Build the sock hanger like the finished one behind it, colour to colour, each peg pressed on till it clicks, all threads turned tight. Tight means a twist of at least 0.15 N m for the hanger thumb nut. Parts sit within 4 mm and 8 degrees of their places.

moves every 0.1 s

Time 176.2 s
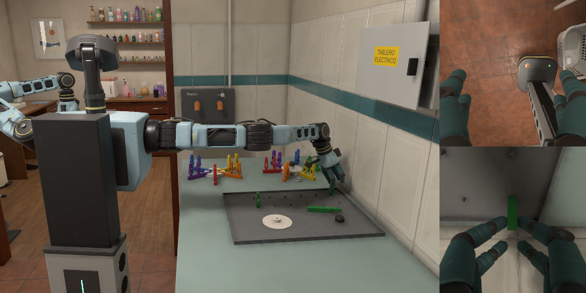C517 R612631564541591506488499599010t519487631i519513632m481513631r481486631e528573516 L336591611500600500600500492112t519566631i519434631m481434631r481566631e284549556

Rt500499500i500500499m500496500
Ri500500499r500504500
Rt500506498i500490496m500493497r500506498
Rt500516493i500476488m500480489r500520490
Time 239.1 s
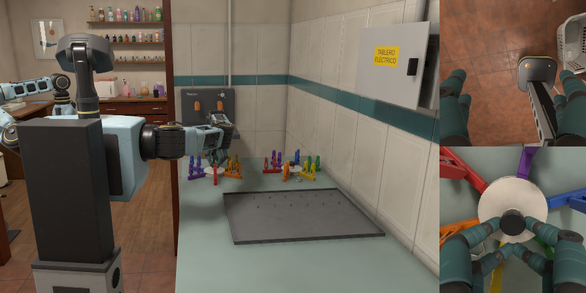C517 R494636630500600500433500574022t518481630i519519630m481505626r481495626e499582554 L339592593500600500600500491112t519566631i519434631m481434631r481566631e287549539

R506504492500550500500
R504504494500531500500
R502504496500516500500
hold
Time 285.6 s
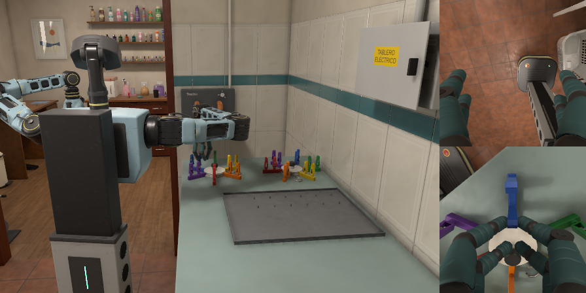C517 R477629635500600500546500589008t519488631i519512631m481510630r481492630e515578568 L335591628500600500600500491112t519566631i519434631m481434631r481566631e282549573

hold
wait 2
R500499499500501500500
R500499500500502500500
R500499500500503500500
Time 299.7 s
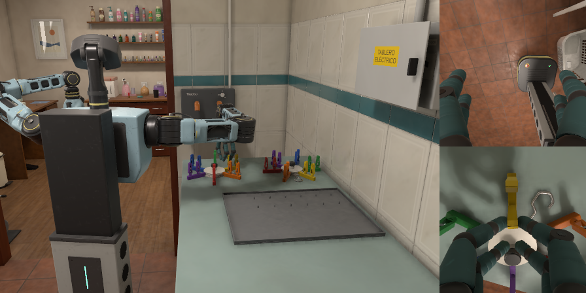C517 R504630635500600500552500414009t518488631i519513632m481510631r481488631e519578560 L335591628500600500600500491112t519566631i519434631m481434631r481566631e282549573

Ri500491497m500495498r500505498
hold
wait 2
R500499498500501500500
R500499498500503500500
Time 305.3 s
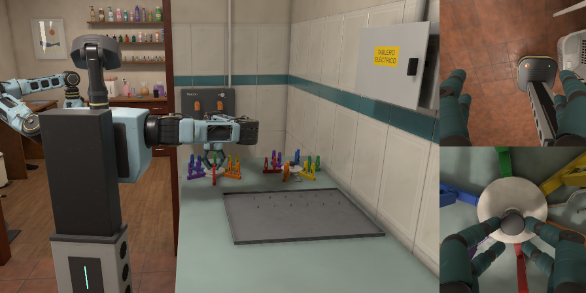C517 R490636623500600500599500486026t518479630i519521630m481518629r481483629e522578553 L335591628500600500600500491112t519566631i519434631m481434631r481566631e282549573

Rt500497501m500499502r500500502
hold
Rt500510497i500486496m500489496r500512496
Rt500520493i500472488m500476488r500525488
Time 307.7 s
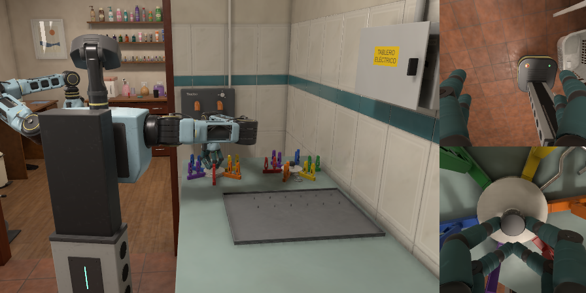C517 R487636624501600500571500429022t518481630i519519630m481505627r481495627e521579555 L335591628500600500600500491112t519566631i519434631m481434631r481566631e282548574

R494503507500558501500
R496502507500551501500
R497502506500540501500
R498503504500526500500
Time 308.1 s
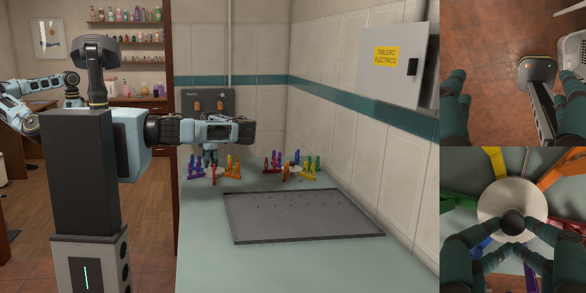C517 R486636627500600500520500402022t518481630i519519630m481505627r481495627e520579558 L335591628500600500600500491112t519566631i519434631m481434631r481566631e282548574

hold
hold
hold
hold
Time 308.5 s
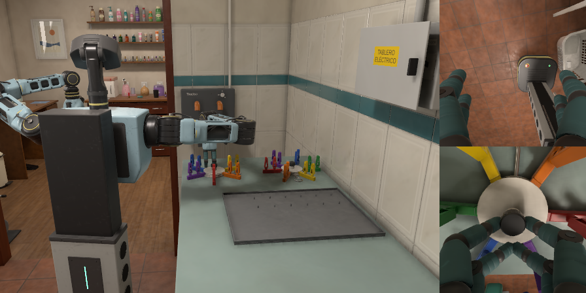C517 R486637627501600500508500400022t518481630i519519630m481505627r481495627e520580559 L335591628500600500600500491112t519566631i519434631m481434631r481566631e282548574

hold
R499503500500504501500t500531483i500454467m500467472r500533472
R499503501500512501500t500532482i500453464m500465470r500535470
R499503503500520501500t500533481i500452463m500465469r500535469
R500503503500524501500
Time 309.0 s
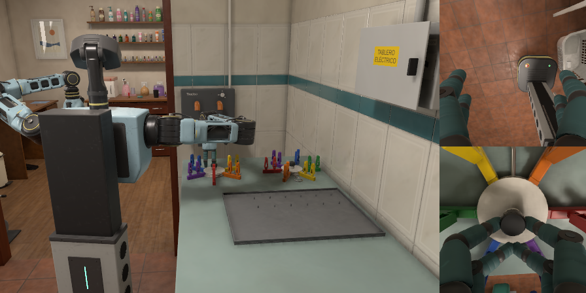C517 R486637628500600500498500400022t518482630i519519630m481505627r481496627e519580559 L335591628500600500600500491112t519566631i519434631m481434631r481566631e282548574

R500503504500526500500
R500504504500526500500
R500504504500527500500
R501504504500527501500
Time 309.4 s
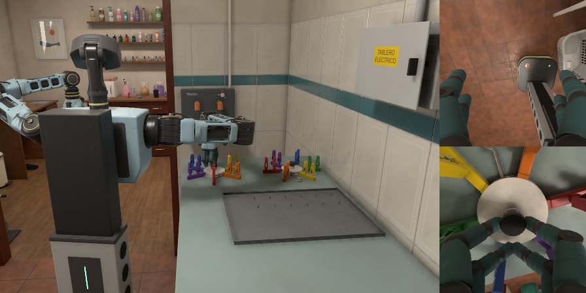C517 R486637629501600500470500405022t518482629i519519630m481505627r481496627e519580560 L335591628500600500600500491112t519566631i519434631m481434631r481566631e282548574

R501504504500527501500 L500500500
R501504504500526501500
R502504503501526500500
R502504503501527500500
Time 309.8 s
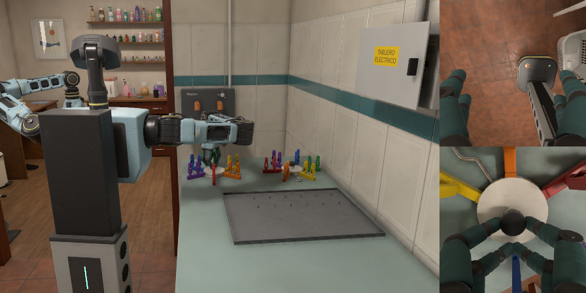C517 R487637630500600499443500418022t518482629i519519630m481505627r481496627e518581561 L335591628500600500600500491112t519566631i519434631m481434631r481566631e282548574

R502504503501527500500
R502504503500527501500
R503504503500527501500
R503504503500527501500
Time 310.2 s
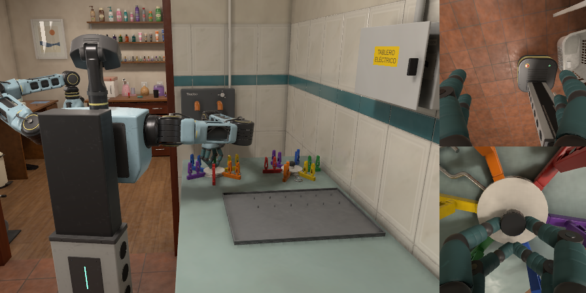C517 R488637631500600499422500438022t518482629i519519630m481505627r481496627e518581562 L335591628500600500600500491112t519566631i519434631m481434631r481566631e282548574

R503504502500524500500
R502504502501519500500
R502504501501514500500
R502504501501511500500
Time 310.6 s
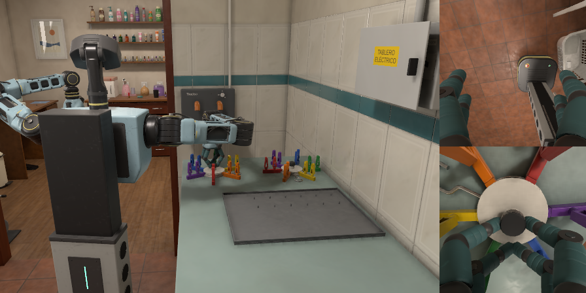C517 R488637632500600499410500457022t518482629i519519630m481505627r481496627e518581562 L335591628500600500600500491112t519566631i519434631m481434631r481566631e282548574

R502504500500510500500
R500500500500498500500
hold
hold
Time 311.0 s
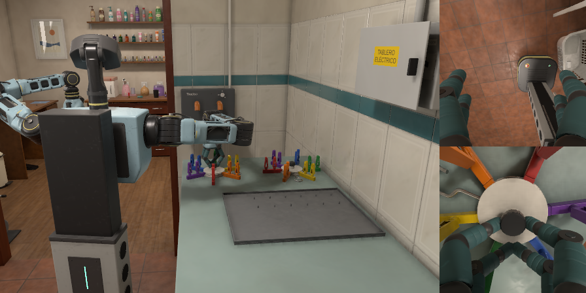C517 R488637632500600499409499459022t518482629i519519630m481505627r481496627e518581562 L335592628500600500600500491112t519566631i519434631m481434631r481566631e282548574

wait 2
R500501499
R500502499
R501503499500502500500t500532482i500452462
R501504499500505500500
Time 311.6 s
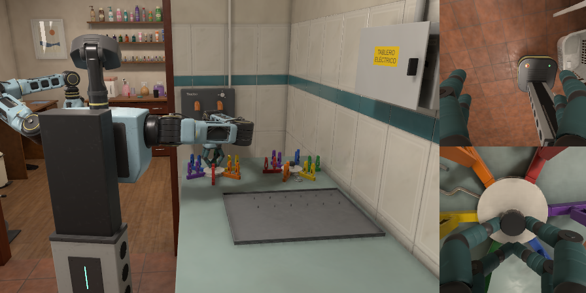C517 R488637632500600499409499458022t518482629i519519630m481505627r481496627e518581562 L335591628500600500600500491112t519566631i519434631m481434631r481566631e282548574

R501504500500508500500
R502504500501511500500
R502504500501512500500
R503504500501513500500
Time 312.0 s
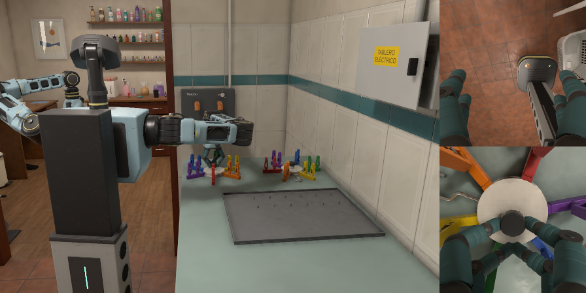C517 R489637632500600499406500467022t518482630i519519630m481505627r481496627e518582562 L335591628500600500600500491112t519566631i519434631m481434631r481566631e282548574

R502505500500512500500
R502505500500509500500
hold
hold
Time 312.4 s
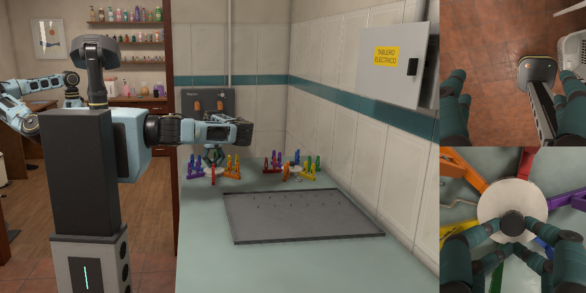C517 R489637633500600499403500477022t517482629i519519630m481505627r481496627e518582562 L335591628500600500600500491112t519566631i519434631m481434631r481566631e282548574

hold
R501504499
hold
hold
R501505500
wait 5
R501500500500500500500
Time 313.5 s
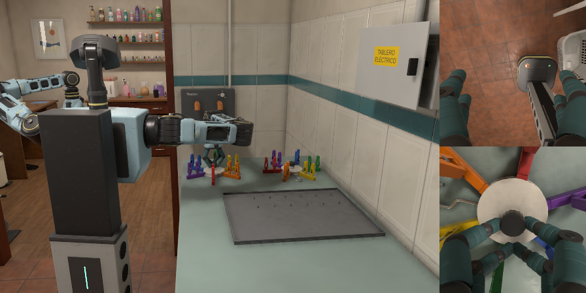C517 R489637633500600499403500477022t517482629i519519630m481505627r481496627e518582562 L335591628500600500600500491112t519566631i519434631m481434631r481566631e282548574

hold
hold
hold
hold
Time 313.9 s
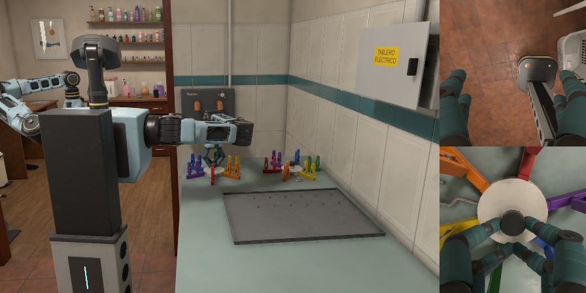C517 R489637633500600499403499477022t518482630i519519630m481505627r481496627e518582562 L335592628500600500600500491112t519566631i519434631m481434631r481566631e282549574

R500499499500500500500
Rm500466469r500534469
Rt501532483
Rm500467469r500533469
Ri500452461r500532469
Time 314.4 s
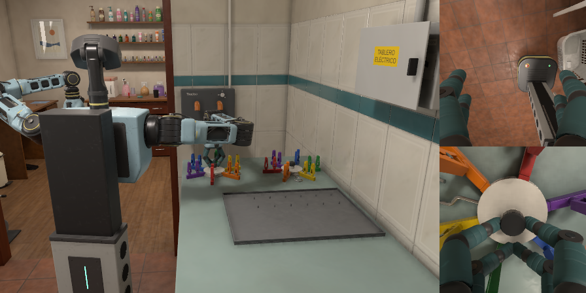C517 R489636633499600498403499476022t518481630i519519630m481505627r481496627e518582562 L335591628500600500600500491112t519566631i519434631m481434631r481566631e282549573

R500501498t500517493i500471485m500483487r500517487
R500504498501499500500t499500500i500501500m500504500r500496500
R500505498501498500500t500498500i500502500m500507501r500493501
R499504498501497500500t500496500i500504500m500509501r500491501
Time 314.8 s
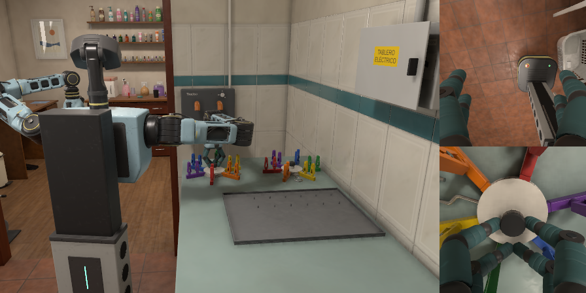C517 R489637633500600499403499476026t518479630i519521630m481508627r481492626e518582562 L335591628500600500600500491112t519566631i519434631m481434631r481566631e282548573

R499502498500496500500t500490500i500510500m500519502r500481502
R499499499500495500500t501488501i500510500m500519503r500481503
R499495499t501494501i500505500m500515503r500485503
R499491499t501500500m500509502r500491502
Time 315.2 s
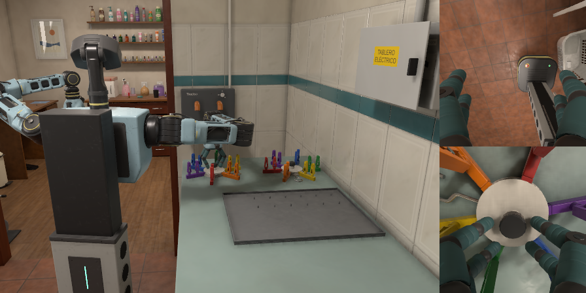C517 R489637633500600499404499471045t518469631i519530631m481527630r481474629e518582562 L335591628500600500600500491112t519566631i519434631m481434631r481566631e282549573

R500483498t500502500
R500474498r500498501
R501465497
R503457495
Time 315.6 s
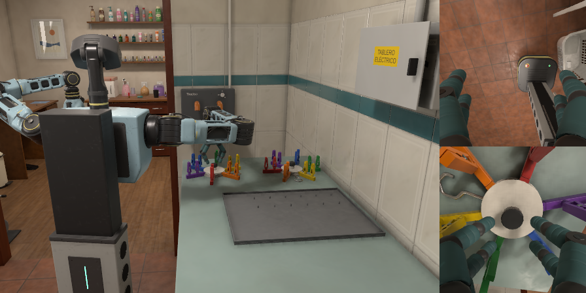C517 R489630632500600499404499470043t519470631i519530631m481531631r481470631e518580562 L335591628500600500600500491112t519566631i519434631m481434631r481566631e282549573

R507454489m500500501
R514456480
R522462469500501500500t500491500i500508500m500507500r500492500
R532470458
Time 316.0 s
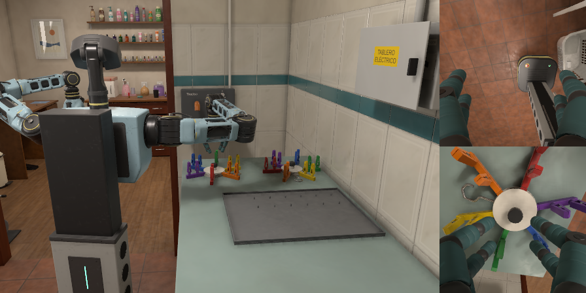C517 R493616627500600500404500471046t519469631i519531631m481532631r481468631e520576557 L335592628500600500600500491112t519566631i519434631m481434631r481566631e282549573

R538476448500502500500t500493500
R543481441500502500500r500497500
R545483438500502500500
R546484437500502500500
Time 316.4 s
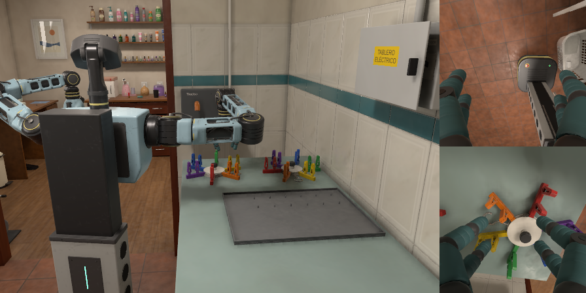C517 R505609610500600501404500473059t519462631i519537631m481537631r481462631e525572537 L335591628500600500600500491112t519566631i519434631m481434631r481566631e282549573

R546485437499502500500
R546485437499502500500e493492434
R546485437499502500500
R545485437499503500500e483491439
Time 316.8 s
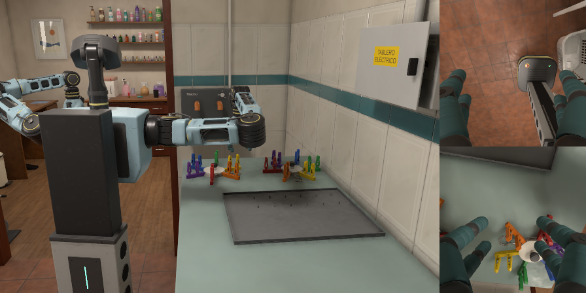C517 R520604589500600501403500475059t519462631i519537630m481538631r481462631e523568515 L335591628500600500600500491112t519566631i519434631m481434631r481566631e282549574

R542487441e480485446
R538488447e478478454
R530489458500502499500e480479465
R522491469e484482476
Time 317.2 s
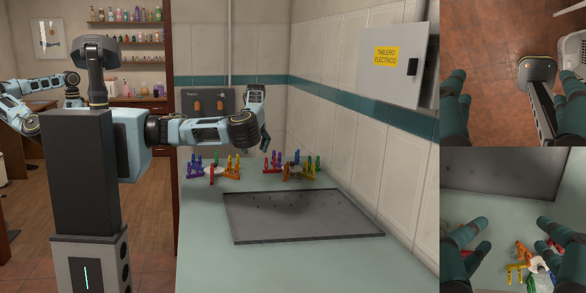C517 R532600571499600501403499477059t519462631i519537630m481538631r481462631e516563498 L335591628500600500600500491112t519566631i519434631m481434631r481566631e282549574

R514494480e489486486
hold
hold
hold
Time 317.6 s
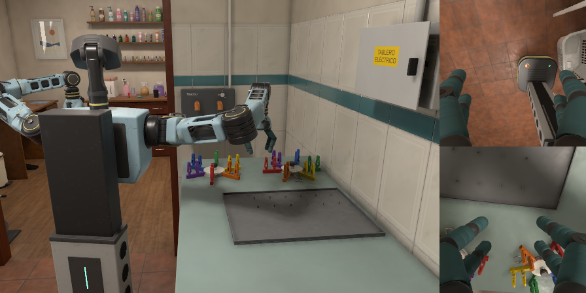C517 R536599567500600501402500478059t519462631i519537630m481538631r481462631e513559495 L335591628500600500600500491112t519566631i519434631m481434631r481566631e282549574

hold
hold
hold
hold
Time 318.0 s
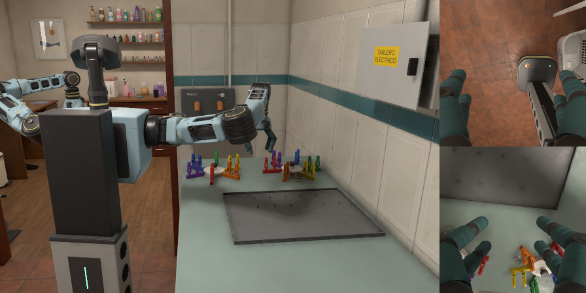C517 R536599567500600501402500478059t519462631i519537630m481538631r481462631e513559495 L335591628500600500600500491112t519566631i519434631m481434631r481566631e282549574

hold
hold
hold
hold
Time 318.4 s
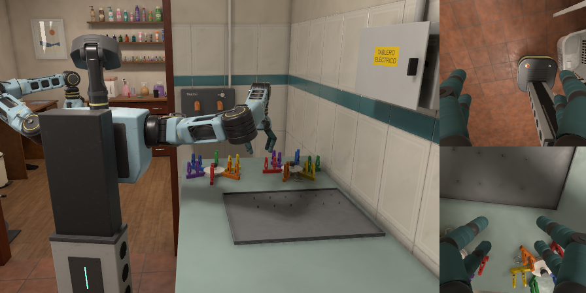C517 R536599567500600501402500478059t519462631i519537630m481538631r481462631e513559495 L335591628500600500600500491112t519566631i519434631m481434631r481566631e282549574

done
